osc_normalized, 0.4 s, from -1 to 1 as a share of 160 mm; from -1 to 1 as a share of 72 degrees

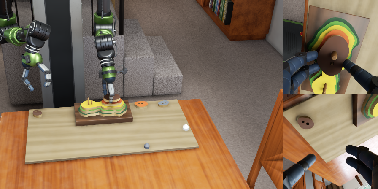R 419 -97 166, 55 20 -81, 19 92 35, 53, tips 0 -35 146, 12 34 147, -12 34 147. L 452 203 113, -3 2 -100, 99 11 -2, 40, tips 0 29 146, 12 -30 147, -12 -26 146. Camera 1977 28 1096, -83 17 -54, 18 98 4

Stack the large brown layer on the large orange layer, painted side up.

[0.000, 0.000, 0.000, 0.000, 0.000, 0.000, 0.17, 0.000, 0.000, 0.000, 0.000, 0.000, 0.000, 0.000, 0.000, 0.000, 0.000, -0.001, -0.040, 0.000, 0.000, 0.000, 0.60, 0.000, 0.000, 0.000, 0.000, 0.002, 0.000, 0.000, 0.010, -0.002]
